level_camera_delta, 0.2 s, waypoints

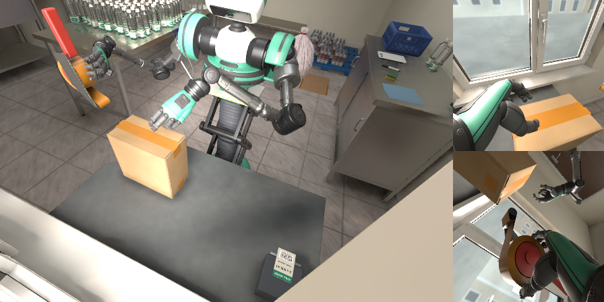R -482 383 721, -49 -5 -87, 87 1 -49, 96, tips 0 -10 121, 22 108 121, 4 105 123, -14 97 121, -30 82 110. L -183 453 562, -55 82 16, 38 8 92, 47, tips 15 -16 124, 23 -77 125, 6 -78 125, -10 -41 66, -22 -39 60. Base. Camera 792, 6 72 70, 100 -8 0

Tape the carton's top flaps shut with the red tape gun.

R502517499500500500491t497535502i498492502m500489501r501489501l505494500 L501500500500500500499t500500500i500501500r500500500l500500500 B500500500
